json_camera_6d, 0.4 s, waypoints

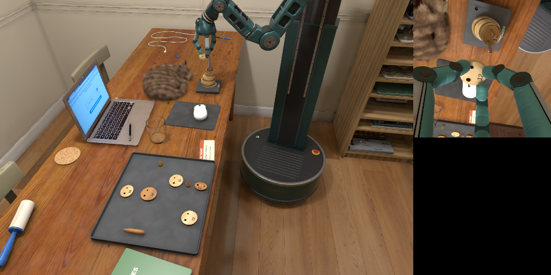R -1 -402 1366, 2 74 67, 91 27 -33, 25, tips 0 -28 153, 8 5 153, -22 13 153. Base. Camera 827, -2 -75 -67
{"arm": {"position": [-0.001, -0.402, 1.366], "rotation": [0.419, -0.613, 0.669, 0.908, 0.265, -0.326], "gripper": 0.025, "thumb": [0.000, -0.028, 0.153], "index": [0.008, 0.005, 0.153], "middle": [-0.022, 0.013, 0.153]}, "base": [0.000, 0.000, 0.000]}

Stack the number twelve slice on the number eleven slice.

{"arm": {"position": [0.029, -0.422, 1.403], "rotation": [0.383, -0.623, 0.682, 0.924, 0.241, -0.298], "gripper": 0.010, "thumb": [0.000, -0.019, 0.150], "index": [-0.001, 0.000, 0.148], "middle": [-0.013, 0.008, 0.149]}, "base": [0.000, 0.000, 0.000]}
